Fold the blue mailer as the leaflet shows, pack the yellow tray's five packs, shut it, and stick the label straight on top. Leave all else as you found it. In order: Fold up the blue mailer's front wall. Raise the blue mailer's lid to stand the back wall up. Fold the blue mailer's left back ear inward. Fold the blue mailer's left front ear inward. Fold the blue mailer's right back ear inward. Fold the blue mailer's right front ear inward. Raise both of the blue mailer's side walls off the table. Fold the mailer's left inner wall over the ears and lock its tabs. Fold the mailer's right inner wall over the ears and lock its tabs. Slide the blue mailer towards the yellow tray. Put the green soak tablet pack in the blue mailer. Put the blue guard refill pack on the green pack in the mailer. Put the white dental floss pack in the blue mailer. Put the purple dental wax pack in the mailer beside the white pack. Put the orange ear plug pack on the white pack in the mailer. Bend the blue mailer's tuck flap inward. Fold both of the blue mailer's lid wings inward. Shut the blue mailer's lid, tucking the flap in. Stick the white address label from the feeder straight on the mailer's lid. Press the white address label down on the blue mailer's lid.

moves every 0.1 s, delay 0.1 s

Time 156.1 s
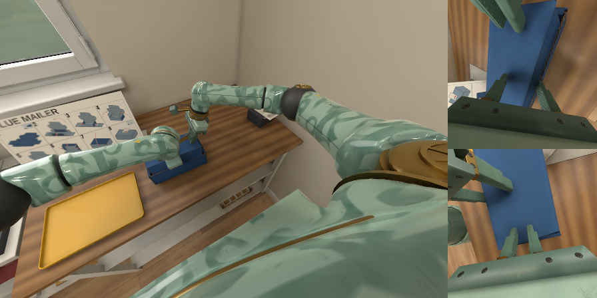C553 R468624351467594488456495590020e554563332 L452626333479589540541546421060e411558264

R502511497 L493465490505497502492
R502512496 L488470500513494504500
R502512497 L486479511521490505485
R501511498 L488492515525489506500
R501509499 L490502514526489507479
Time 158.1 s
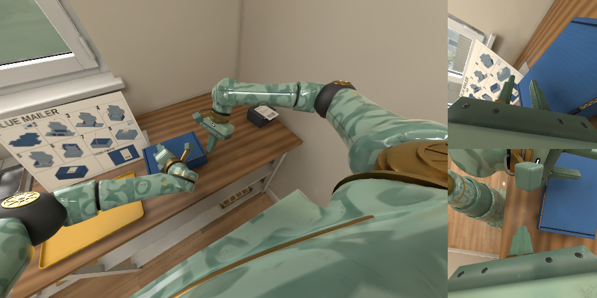C553 R490616331471591469425499566000e575560331 L442619339443528577542591498032e417572262

hold
hold
hold
B501500495
B503499485
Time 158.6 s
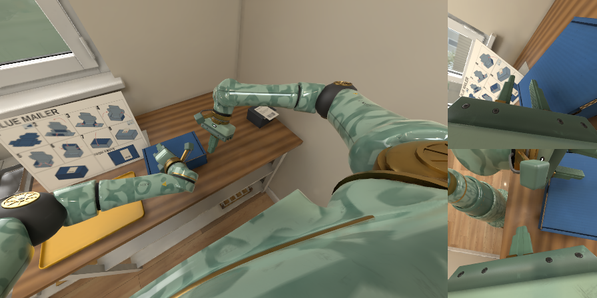C553 R490617330472591468424499566000e576560331 L442619339443528577542591498032e418571262

B505499474
B506499464
B508498454
B510498445
B511498438
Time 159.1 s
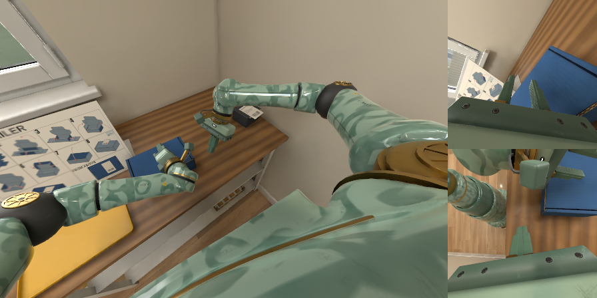C553 R490617331472591468424499566000e574560332 L442619339443528577542591498032e417572260

B512497432
B513497426
B513497424
B514497422
B514497423
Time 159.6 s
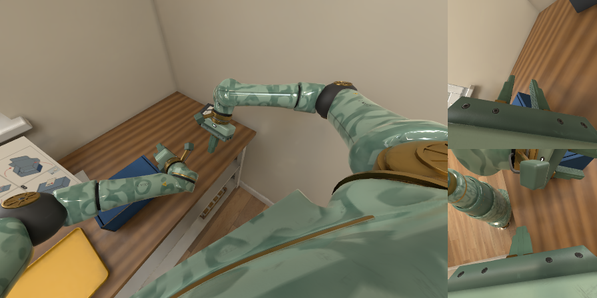C553 R490617330472591468425500566000e573560332 L442619339443528577542591498032e417572258

B514496423
B513497427
L501499499 B512497431
B511497438
B510498445
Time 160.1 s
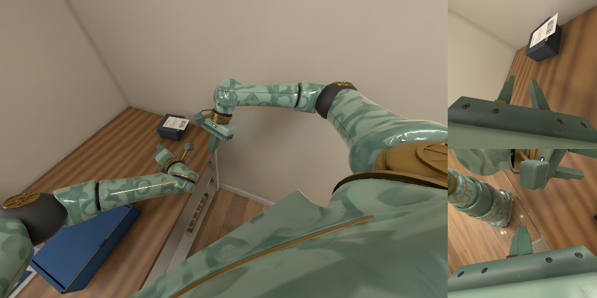C553 R490617330472590468425499566000e573560331 L442619339443528577542591498032e417572259

B508498454
B506499463
B505499473
B503499485
hold
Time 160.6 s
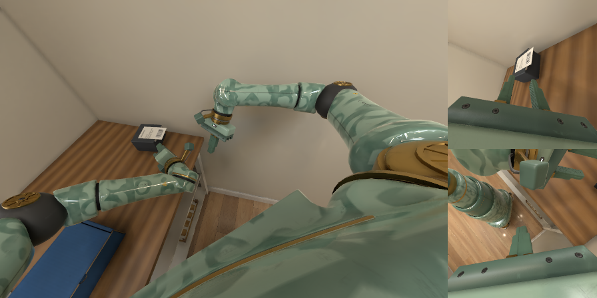C553 R490617330472590468425499566000e575560331 L442619339443528577542591498032e417572261

hold
hold
hold
hold
L492501516
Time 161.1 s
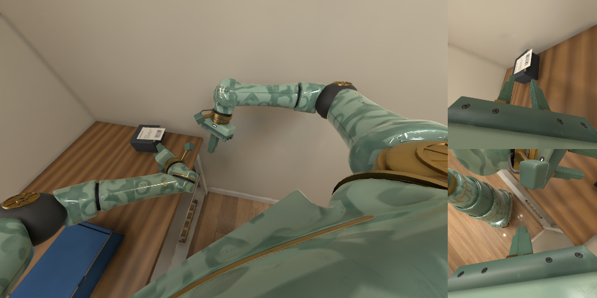C553 R490617330472591468425500566000e576560330 L442619339443528577542591497032e418572262

L483503533
L480503539e513486512
L482502537499501499500
L490500522
hold
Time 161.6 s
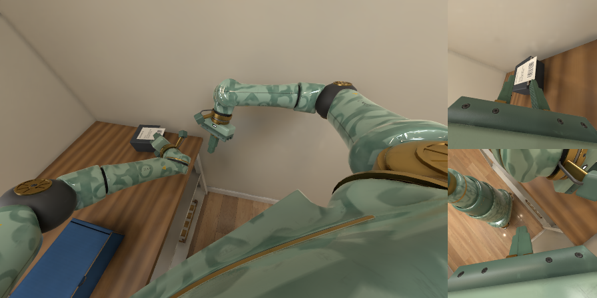C553 R490617330472591468424500566000e576560330 L434621356443529577542591497032e423567266

L500499500
hold
hold
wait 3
L501501499
hold
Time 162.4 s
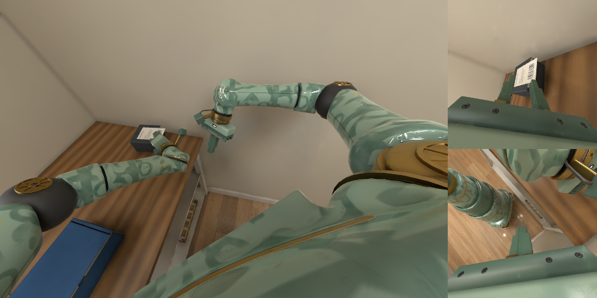C553 R490617330472591468424500566000e576560330 L434620356444529578542591497032e424567267

hold
hold
L497516505
L494530510
L493525512
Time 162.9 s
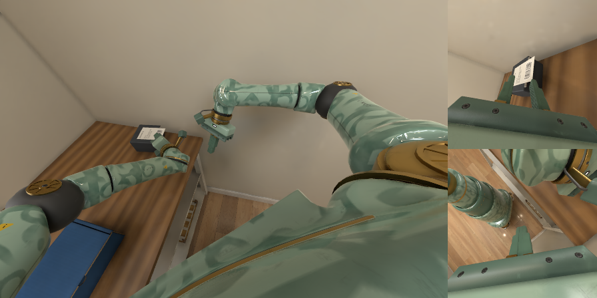C553 R490617330472591468425500566000e576560331 L433626358444529577542591497032e426569267

L492514512
L491508512
L491505512500500500484
L494499508
L499495502500501500482
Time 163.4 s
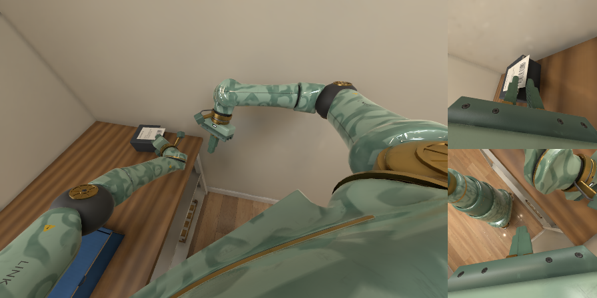C553 R490617330472591468424500566000e576560330 L428632365443529577542591497016e437574267

L500493500
L501499499
hold
hold
hold
